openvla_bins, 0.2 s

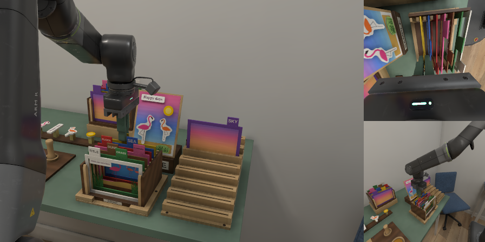R -154 38 827, -4 92 40, -26 37 -89, 3. Camera 518, 4 -91 -40

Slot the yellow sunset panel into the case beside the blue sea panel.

128 129 128 128 128 128 51
